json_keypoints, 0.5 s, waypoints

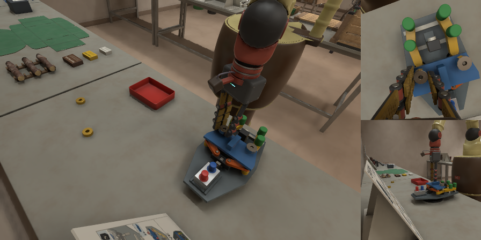R 531 121 119, 0 0 -100, 35 94 0, 28. Base. Camera 927 226 504, -60 -39 -70, -61 79 8
{"arm": {"points": [530.7, 121.7, 239.0, 522.7, 99.1, 119.0, 539.6, 143.9, 119.0]}, "base": [0.0, 0.0, 0.000]}

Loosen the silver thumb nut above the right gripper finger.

{"arm": {"points": [529.5, 122.5, 237.5, 530.7, 90.7, 117.5, 529.5, 153.8, 117.4]}}
